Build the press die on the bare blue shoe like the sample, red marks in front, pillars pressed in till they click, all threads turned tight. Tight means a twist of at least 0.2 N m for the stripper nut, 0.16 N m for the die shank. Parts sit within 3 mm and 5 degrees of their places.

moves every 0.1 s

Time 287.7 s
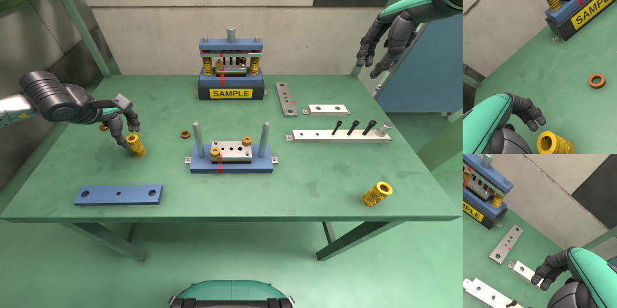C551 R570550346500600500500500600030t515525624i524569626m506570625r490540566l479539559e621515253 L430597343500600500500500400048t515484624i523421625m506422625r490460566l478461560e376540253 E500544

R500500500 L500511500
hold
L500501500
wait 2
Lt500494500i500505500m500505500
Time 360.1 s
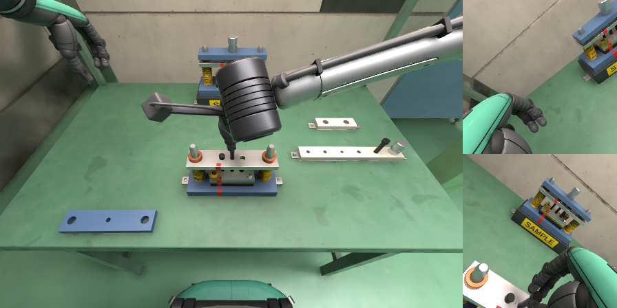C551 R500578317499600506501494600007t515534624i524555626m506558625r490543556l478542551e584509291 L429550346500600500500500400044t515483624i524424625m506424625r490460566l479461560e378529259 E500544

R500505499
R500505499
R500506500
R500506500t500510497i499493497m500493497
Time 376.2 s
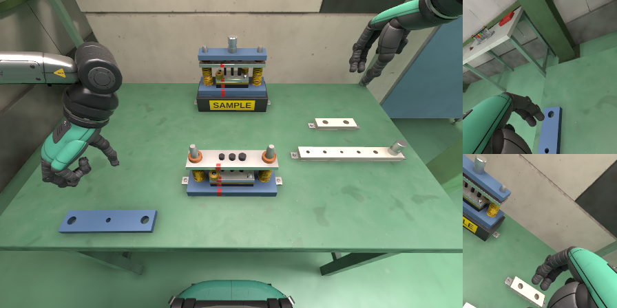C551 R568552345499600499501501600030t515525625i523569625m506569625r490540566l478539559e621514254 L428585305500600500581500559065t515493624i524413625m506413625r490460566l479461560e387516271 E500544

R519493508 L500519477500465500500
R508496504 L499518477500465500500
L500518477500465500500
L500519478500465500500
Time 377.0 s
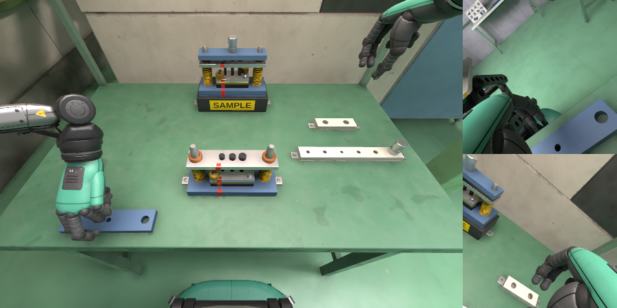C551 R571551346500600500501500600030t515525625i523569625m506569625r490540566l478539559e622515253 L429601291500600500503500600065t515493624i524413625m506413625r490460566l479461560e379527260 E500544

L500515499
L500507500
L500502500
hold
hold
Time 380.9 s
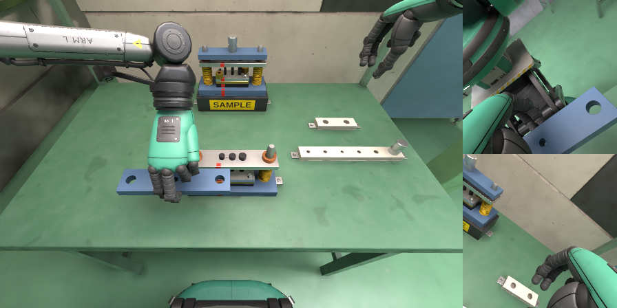C552 R572550346500600500501500600030t515525625i523569625m506569625r490540566l478539559e622514253 L476579300499600500501500600043t515482624i523424625m506424625r490458556l478458551e408516289 E500544

L544470531
L543472533
L541475532501500500500
L533486526
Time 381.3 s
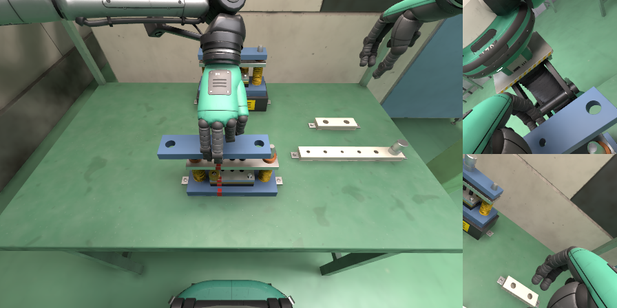C552 R572550346500600499501501600030t515525625i523569625m506569625r490540566l478539559e622514253 L492569311500600499500501600043t515482624i523424625m506424625r490458556l478458551e429514297 E500544

L523498519
L511506510e516503503
L502507503e505501501
L498503500e499500500
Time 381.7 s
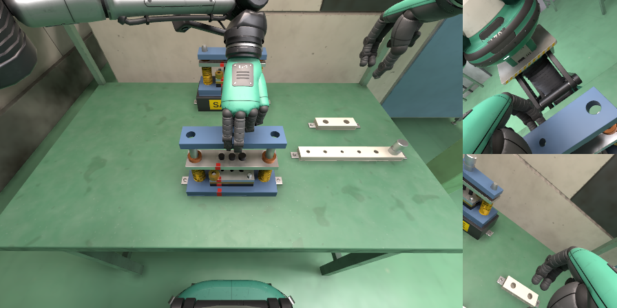C552 R571551346500600499501501600030t515525625i523569625m506569625r490540566l478539559e621514252 L501571318499600499501501600043t515483624i523424625m506424625r490458556l478458551e437516298 E500544

Le499499500
hold
L500496499
L500497499
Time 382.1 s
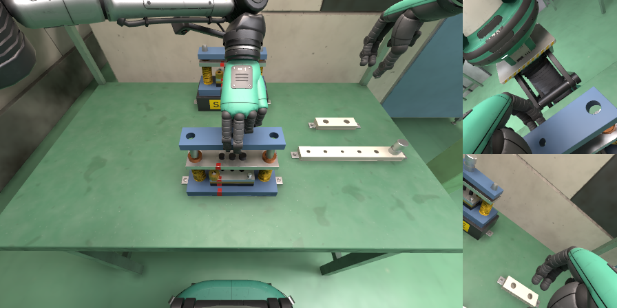C552 R572550346500600499501501600030t515525625i523569625m506569625r490540566l478539559e622514253 L501571318500600500501500600043t515483624i523424625m506424625r490458556l478458551e437515298 E500544

L500502498500501500500
L500508498500502499500
L500511498
L500510498
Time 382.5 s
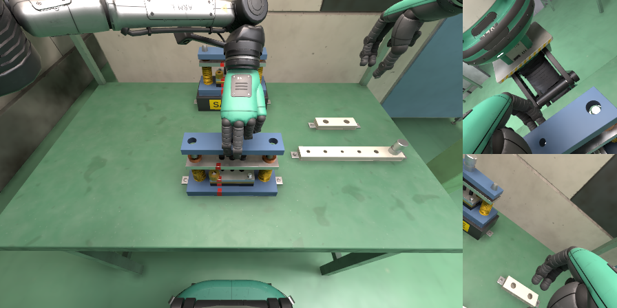C552 R572550346500600499501501600030t515525625i523569625m506569625r490540566l478539559e622514253 L501576318500600500502500600043t515482624i523424625m506424625r490458556l478458551e437518299 E500544

L500510499
L500512499
L500510499
L500506499
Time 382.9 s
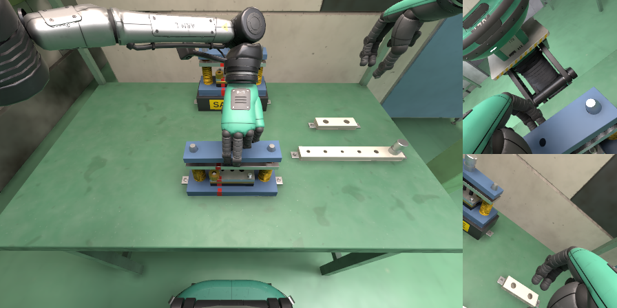C552 R572550346500600499501501600030t515525625i523569625m506569625r490540566l478539559e622515253 L501582318500600500502500600043t515483624i523424625m506424625r490458556l478458551e437520299 E500544

L500501499
hold
hold
hold
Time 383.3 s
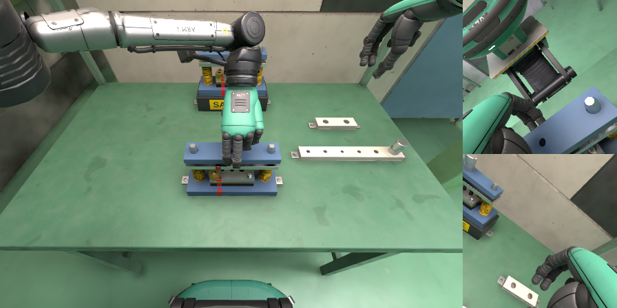C552 R572550346500600500501500600030t515525625i523569625m506569625r490540566l478539559e622515253 L501583318501600500502500600043t515482624i523424625m506424625r490458556l478458551e437521300 E500544

R506505499500494500500t500497500i500503500m500503500 L500501500t503462487i498521495m500520493
R514510497500487499500t500495500i500505500m500505500 Lt501486498i500507499m500507498
R525518495501479500500 L500500500t500501500i500499500m500499500
R532524494500472500500 Lt500501500
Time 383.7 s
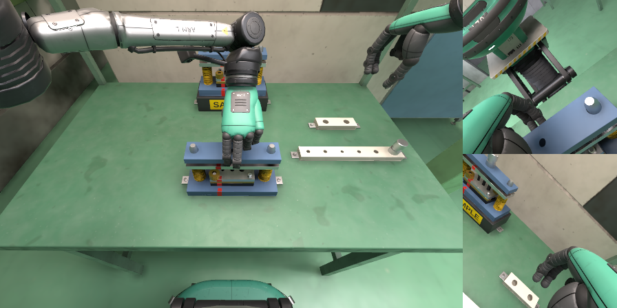C551 R579556345500600500478500597039t515520625i523574625m506574625r490540566l478539559e624520249 L501583318501600500502500600047t515485625i523423625m506423626r490458556l478458551e437521300 E500544

R537528494500468500500 L500499500t500501500i500498500m500498500
R539529494500466500500 L500496500t500501500i500498500m500498500
R540529494501465500500 L500484500t500505499i500494500m500495500r500501501l500501501
R539529493501465500500 L498472500500502500500t500510499i500490500m500490500r500503503l501503503
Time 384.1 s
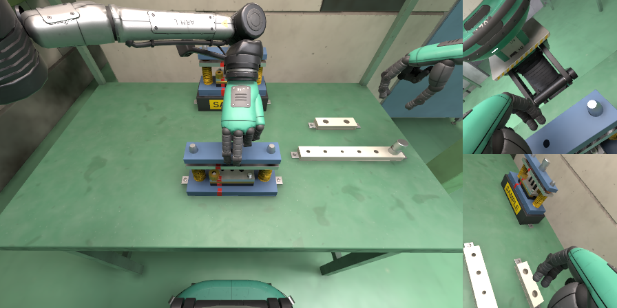C552 R595569342500600500434500575040t515520625i523574625m506574625r490540566l478539559e626527243 L501578318501600500503500600055t515488624i523418625m506419626r490459557l478459551e437520299 E500544

R539529493500465499500e496499513 L489468500500513501500t500507500i500492500m500493500r500501506l500501504
R539530493500464499500e494496523 L478471501500525501500t500503501i500497500m500497500r500501505l500501503
R538530494500464499500e490496530 L468478502500532500500t500499501i500502500m500501500l500499504e494479494
R536531494500465499500e486501537 L461486503500534500500t500498500r500500502e490472490
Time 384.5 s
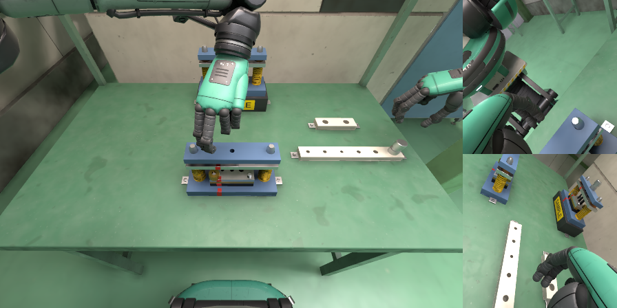C551 R612582340500600500405500532040t515520625i523574625m506574625r490540566l478539559e624526252 L490568319501600501538499592064t515493625i523414625m506414626r490460562l478460556e435513298 E500544

R529531495500468500500e484505538 L457488503499535501500r500500502l500500503e488465486
R521531497501473500500e483511535 L456489504499535501500r500500502e487463482
R511525498501484499500e489513522 L457489506499535501500r500500502e487464479
R504518499500494499500 L459489509499535501500r500500502l501500501e484471480
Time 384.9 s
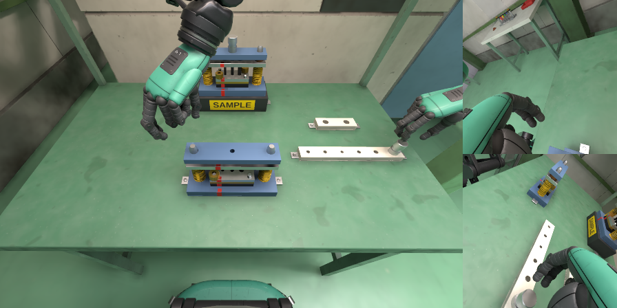C551 R620594339500600500400500501040t515520625i523574625m506574625r490540566l478539559e618530265 L472563321500600500579499561062t515492624i523415625m506414626r490460565l478460558e429498290 E500544

R501509499 L460489511500535501500e479482483
L461490514500535500500e472491484
L462490517499535500500e469496484
L463490520500535501500l500501501e468497482
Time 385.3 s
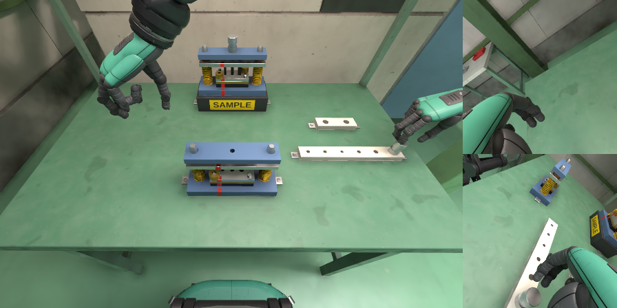C551 R620596339500600500400500500040t515520625i523574625m506574625r490540566l478539559e617531266 L456559328501600500599499515062t515492624i523415625m506414626r490460566l479460559e418493283 E500544

L463490521500535501500e467499480
L464490522500535501500e465502478
L465490523500535500500e464507477
L466490524500535500500e463513477
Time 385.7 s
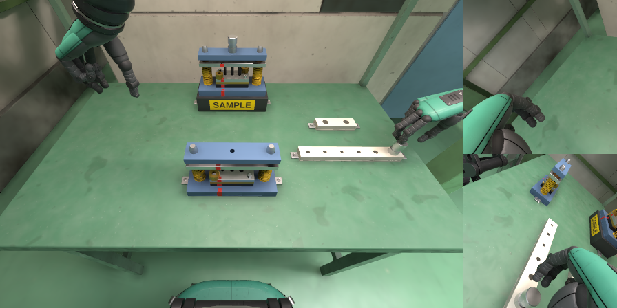C551 R620596339500600500400500500040t515520625i523574625m506574625r490540566l478539559e617531266 L443555336500600500595500470062t515492624i523415625m506414626r490460566l479461560e403494274 E500544

L468491523500533500500
L471491522501530500500
R500500500 L478494517501523501500
L486496512501515501500
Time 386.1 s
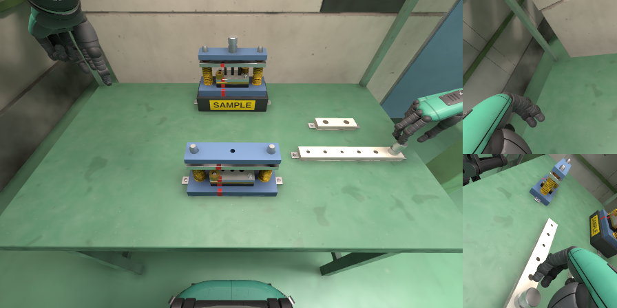C551 R620596339500600500400500500040t515520625i523574625m506574625r490540566l478539559e618531266 L431551345500600500575500434062t515492624i523415625m506414626r490460566l479461560e391500266 E500544

L493498506501507500500
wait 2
L500500500500500500500
hold
R499500500
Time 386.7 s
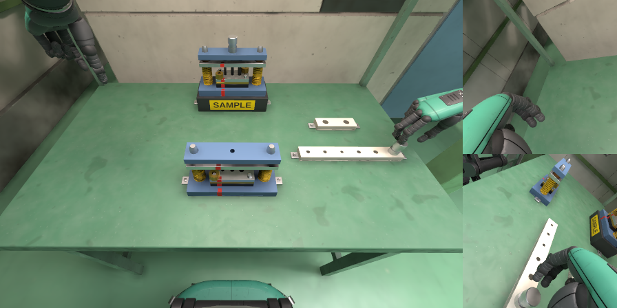C551 R620596339500600500400500500040t515520625i523574625m506574625r490540566l478539559e617531266 L429551347500600500570500429062t515492624i523415625m506414626r490460566l479461560e390501265 E500544

R497501503
R494504505
R495512504
R498519501
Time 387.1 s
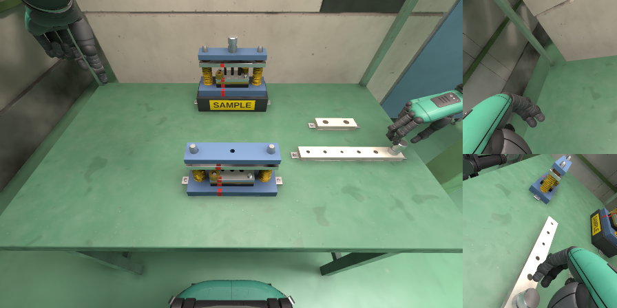C551 R618599340500600500400500500040t515520625i523574625m506574625r490540566l478539559e616532268 L429551347500600500570500429062t515492624i523415625m506414626r490460566l479461560e390501265 E500544

R501515499
hold
hold
R499499500
hold
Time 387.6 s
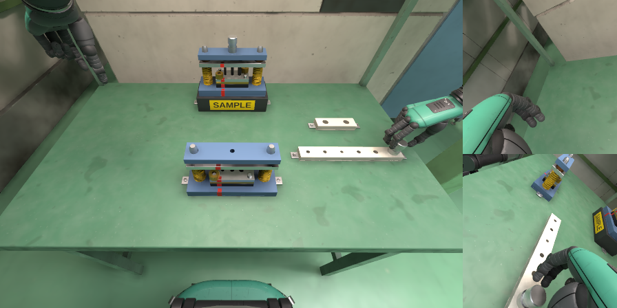C551 R618602340500600500400500500040t515520625i523574625m506574625r490540566l478539559e616534268 L429551347500600500570500429062t515492624i523415625m506414626r490460566l479461560e390501265 E500544

hold
Rt500507500i500496500m500495500
hold
Rt500506500i500496500
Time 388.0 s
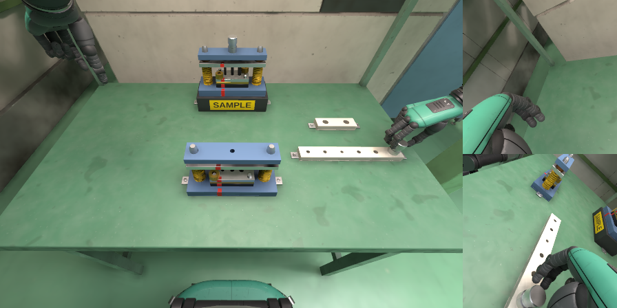C551 R618602340500600500400500500030t515525625i523571625m506570625r490540566l478539559e616534268 L429551347500600500570500429062t515492624i523415625m506414626r490460566l479461560e390501265 E500544

Rt500505500i500496500m500495500
Rt500505500i500496500
Rt500500499i500496500m500495500
Ri500496500m500495500
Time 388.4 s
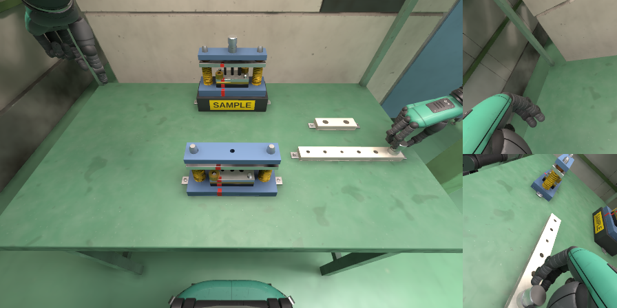C551 R618602340500600500400500500024t515527625i524567625m506566625r490540566l478539559e616534268 L429551347500600500570500429062t515492624i523415625m506414626r490460566l479461560e390501265 E500544

Rt500502499i500501500m500500499
Rt501510498i500499499m500499499l501500499
Rt501517496i499496498m500497498r500500497l501500497
Rt501518495i499492498m500493497
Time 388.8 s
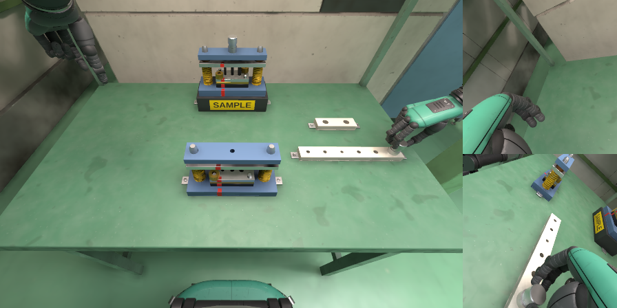C551 R618602340500600500400500500022t515530624i524567625m506566625r490540564l479539558e616534268 L429551347500600500570500429062t515492624i523415625m506414626r490460566l479461560e390501265 E500544

Rm500492497r500500497l501500497
R500493500t501515496r500500497l501501497
R500483500
R492474502500495501500r500500497l500500498
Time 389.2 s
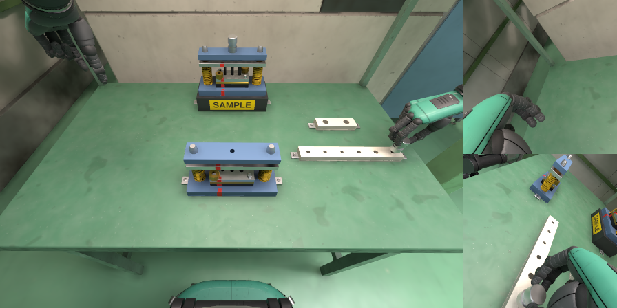C551 R618598340500600500400500500021t515530624i524566625m507565625r490540561l479540554e616533268 L429551347500600500570500429062t515492624i523415625m506414626r490460566l479461560e390501265 E500544

R477469505500487501500i499492498r500500497l500500498
R461472510500479500500
R450478513499475500500e480489524
R444484514499474500500r500501498l500501499e476491527
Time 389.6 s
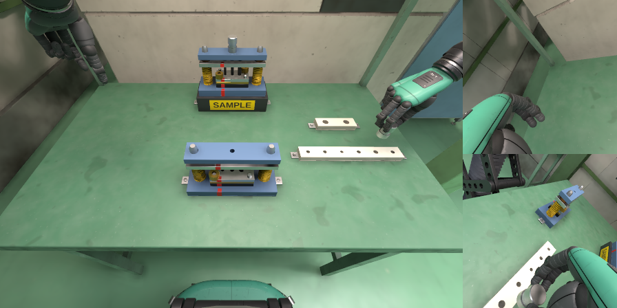C551 R604588344500600500404500473021t515530624i524566625m507565625r490540558l479540553e612529274 L429551347500600500570500429062t515492624i523415625m506414626r490460566l479461560e390501265 E500544

R442486514500475500500e474492527
R442486513500475500500e470494527
R443485511500474500500r499501499l500501499e466495528
R442486507500473501500e465494525
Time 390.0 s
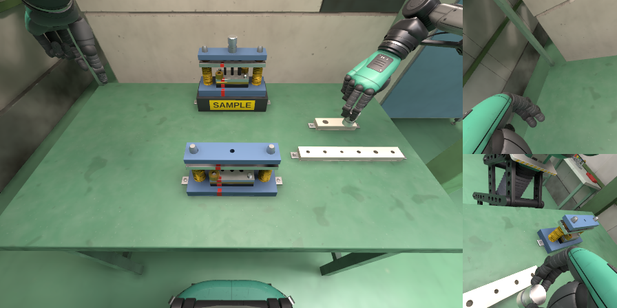C551 R576582350500600500424500435021t515530624i524566625m507565625r490541556l478541551e599526286 L429551347500600500570500429062t515492624i523415625m506414626r490460566l479461560e390501265 E500544

R441486503500473501500e465492522
R441486498500473500500t502515496r500502499e467492518
R442485492500473500500e470490514
R444484487500472500500
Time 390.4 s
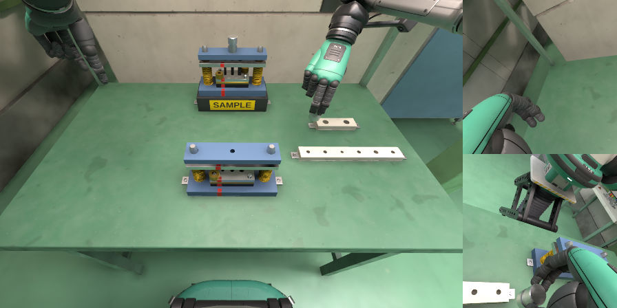C551 R554577348500600500451500413021t516530624i524566625m507565625r490543556l478541551e585522294 L429551347500600500570500429062t515492624i523415625m506414626r490460566l479461560e390501265 E500544

R445485481500472500500
R446485476500473501500
R449485472500474501500e481489504
R451486469500474501500e479487504
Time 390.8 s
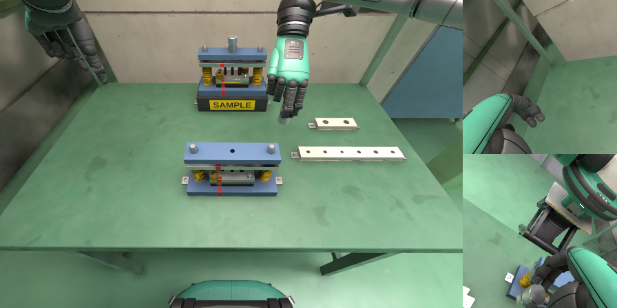C551 R528570337500600500495500400021t516530624i524566625m507565625r490543556l478541551e576518296 L429551347500600500570500429062t515492624i523415625m506414626r490460566l479461560e390501265 E500544

R451486467500475500500e476486503
R451487466500475500500e474490503
R452487466500474501500e470490503
R458494470499476501500e470493502
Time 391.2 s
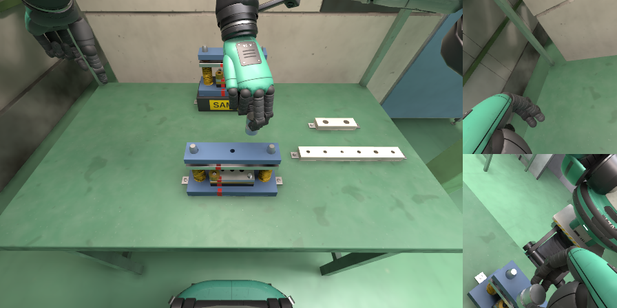C551 R508565323500600500533500406021t516530624i524566625m507565625r490543556l478541551e565513298 L429551347500600500570500429062t515492624i523415625m506414626r490460566l479461560e390501265 E500544

R468504477499479500500
R480511485500485500500
R492512494
R499509499
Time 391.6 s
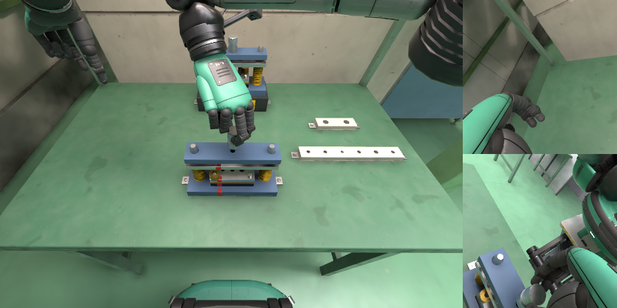C551 R501569317500600500550500413021t516530624i524566625m507565625r490543556l478541551e557514298 L429551347500600500570500429062t515492624i523415625m506414626r490460566l479461560e390501265 E500544

hold
hold
R500498500500500500500
hold
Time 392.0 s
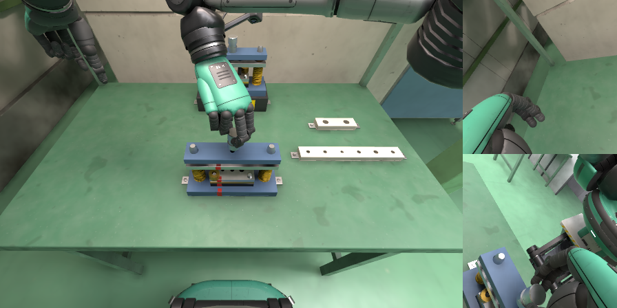C551 R501570317500600500549500413021t516530624i524566625m507565625r490543556l478541551e557514298 L429551347500600500570500429062t515492624i523415625m506414626r490460566l479461560e390501265 E500544

R499500499
R498503499500500498500
R497504499501500498500
R497504500501500498500
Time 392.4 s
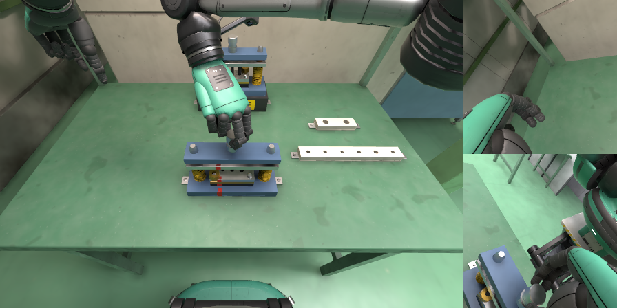C551 R500571317502600500549500413021t516530624i524566625m507565625r490543556l478541551e555515299 L429551347500600500570500429062t515492624i523415625m506414626r490460566l479461560e390501265 E500544

R498504500
R499505499
R500504499
R500499500
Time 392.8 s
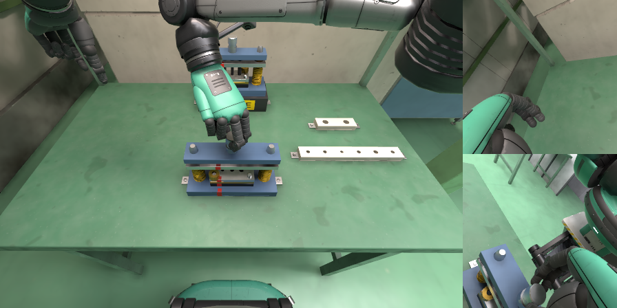C551 R499573317502600501549499413021t516530624i524566625m507565624r490543556l478541551e554516299 L429551347500600500570500429062t515492624i523415625m506414626r490460566l479461560e390501265 E500544

Rt500515496i498491498m499493498
hold
hold
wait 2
R500500500500524500500
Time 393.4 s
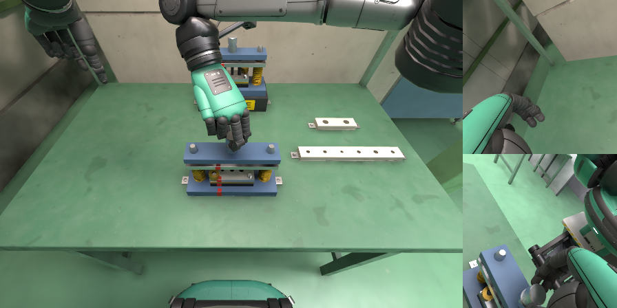C551 R499573317502600500549499413021t515530624i523566625m506565625r490543556l478541551e554516299 L429551347500600500570500429062t515492624i523415625m506414626r490460566l479461560e390501265 E500544

R501500500500548500500t501518494i499489497m500492497e528501499
R502499501500558500500t501519494m500492497
R502499500500559500500e547497492
R502499500500559501500m500491497
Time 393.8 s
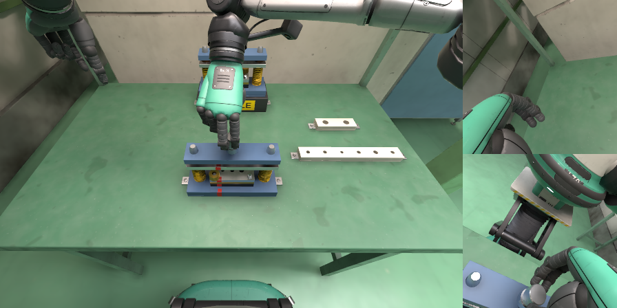C551 R500573318503600499485500401020t515530624i524566625m506565625r490543556l478541551e569516297 L429551347500600500570500429062t515492624i523415625m506414626r490460566l479461560e390501265 E500544

R503499500500559501500e555492481
R503499499501559501500e551485475
R502499499501559501500
R502499499501559501500e538475468
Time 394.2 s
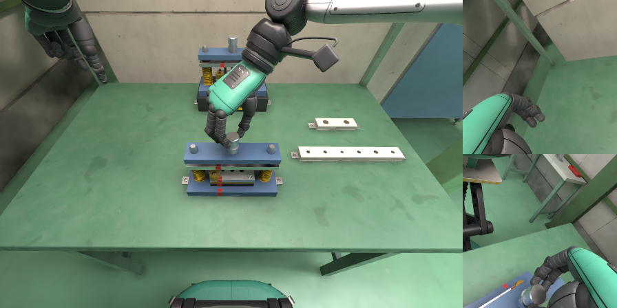C551 R500573317502600498409500458020t514530624i524566625m506565625r490543556l478541551e590511288 L429551347500600500570500429062t515492624i523415625m506414626r490460566l479461560e390501265 E500544

R502499498501558501500e524462466
R500498497501554501500e503448467
R498498496501549501500e476431465
R498498496501540501500t504519494i498489496e456428465
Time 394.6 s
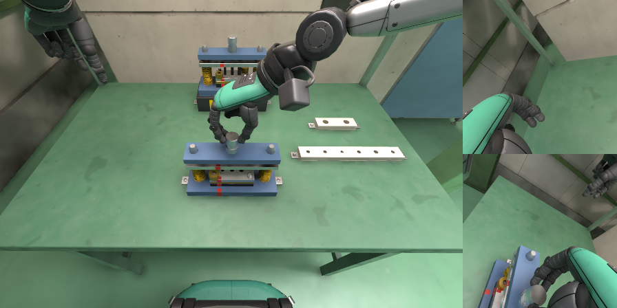C552 R500573316499600498407500536020t513530624i524565625m506565625r490543556l478541551e591490274 L429551347500600500570500429062t515492624i523415625m506414626r490460566l479461560e389501265 E500544

R499498497501527501500e452444469
R499498498501519500500e458462475
R500498499500516499500t507520494i498491497m500490496e467476481
R500498498500515499500e476484486
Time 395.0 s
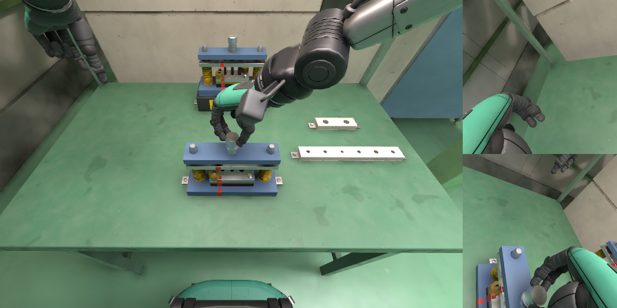C552 R501573316498600499425499566020t513530624i524565625m506565625r490543556l478541551e575472264 L429551347500600500570500429062t515492624i523415625m506414626r490460566l479461560e390501265 E500544

R499498498501516499500e479487488
R499498497501516500500e481489490
R499498497501520500500e491496497
R498498497500532500500e503506510
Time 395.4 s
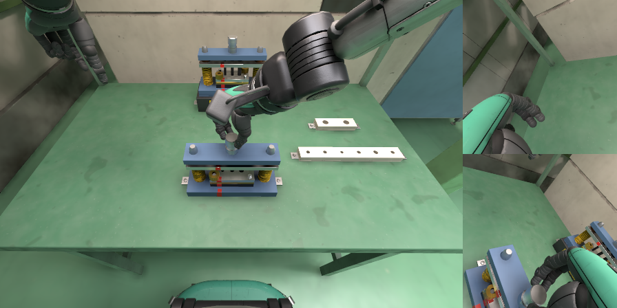C551 R501573316498600499444499583020t514531624i524565625m506566625r490543556l478541551e568469261 L429551347500600500570500429062t515492624i523415625m506414626r490460566l479461560e390501265 E500544

R497498498500543500500e505515523
R497498498501551500500e497522534
R497498498501556500500e487530542
R497498499500559500500e480538547
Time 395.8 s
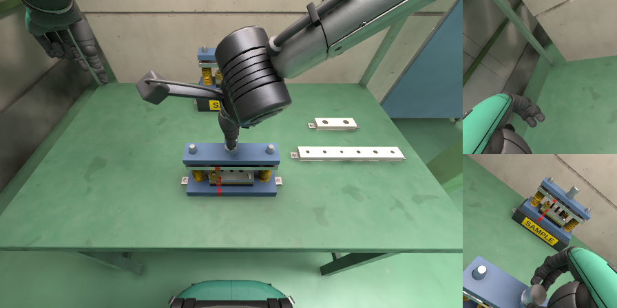C551 R500573316497600501513499599020t515531624i524566625m506566625r490543556l478541551e567477274 L429551347500600500570500429062t515492624i523415625m506414626r490460566l479461560e389501265 E500544

R497498499499559500500t505518494i498488497e469533538
R497499499499559499500
R497499498500557499500
R497498498500539499500
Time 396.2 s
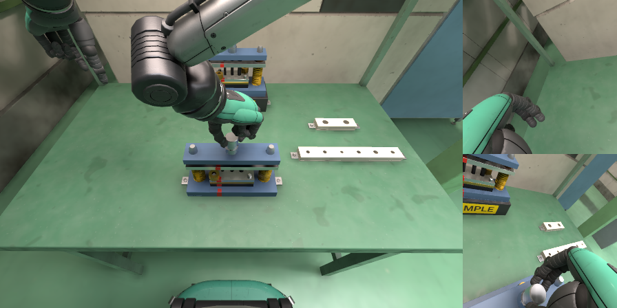C551 R500573316499600503584499554020t516531624i524566626m506566625r490543556l478541551e553488286 L429551347500600500570500429062t515492624i523415625m506414626r490460566l479461560e390501265 E500544

hold
R498498499500503500500
R498498498500500500500
R498499498t502515495i498489496m500491496
